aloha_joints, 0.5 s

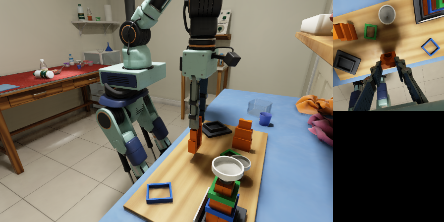R joints 0 43 -52 103 40 55 -65, 416 -302 141, -1 -1 -100, -6 -100 1, 35. Torso joints 376. Camera 547 -771 369, -40 83 -39, 90 43 -2
[-0.004, 0.743, -0.904, 1.800, 0.695, 0.952, -1.133, 0.26, 0.376]

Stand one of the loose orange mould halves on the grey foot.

[-0.411, 0.689, -1.083, 1.981, 0.747, 0.954, -0.547, 0.00, 0.376]
